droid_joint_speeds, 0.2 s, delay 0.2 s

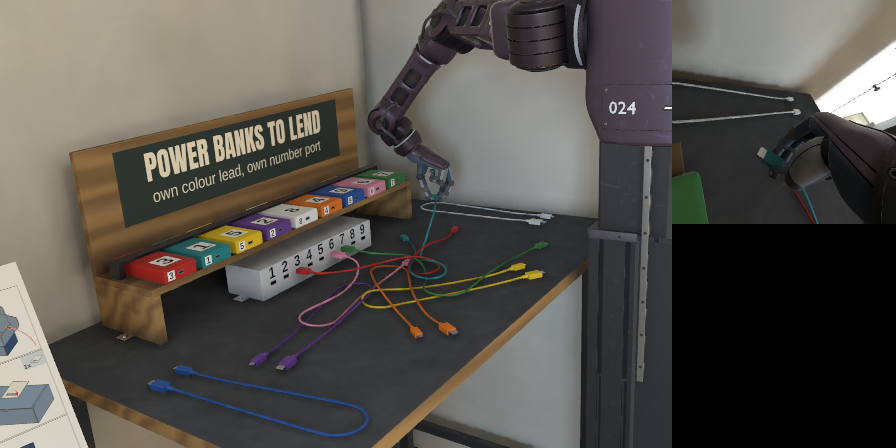R joints 80 133 -144 65 -66 75 -24, -222 -516 917, 1 0 -100, -54 84 0, 11, tips 12 27 104, 19 49 106, 6 50 105, -9 36 47, -18 35 43. Torso joints 753. Base. Camera 1118 241 1322, -76 -59 -29, -59 80 -9

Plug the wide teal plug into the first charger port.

[-0.04, 0.11, 0.00, -0.33, -0.03, 0.07, -0.51, 1.00, 0.000, 0.000, 0.000, 0.000, 0.000, 0.000, 0.000, 0.000, 0.000, 0.000, 0.000, 0.000, 0.000, 0.000, 0.000, 0.000, 0.000, 0.000, 0.00]
